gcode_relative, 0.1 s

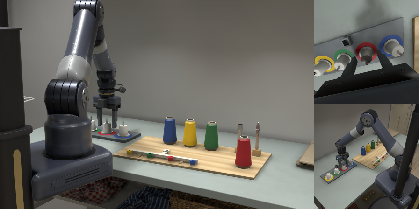R 473 287 53, -1 0 -100, 22 -97 0, 62. Camera -758 -1106 544, 73 65 -21, 67 -74 0

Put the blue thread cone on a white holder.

G91 G1 X1.9 Y-7.4 Z18.9
